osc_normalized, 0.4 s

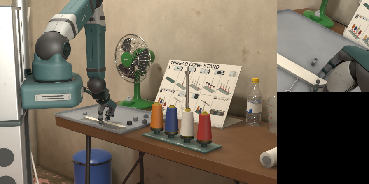R 263 416 759, -20 26 -95, 80 60 0, 10, tips 16 26 124, 16 58 125, 6 44 69. Base. Camera 114 -1384 1233, 17 97 -19, 99 -17 0

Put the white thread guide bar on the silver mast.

[0.014, -0.009, 0.131, -0.003, 0.003, -0.014, 1.00, 0.000, 0.000, 0.000, 0.000, 0.000, 0.000, 0.001, 0.001, -0.022, 0.000, 0.000, 0.000]
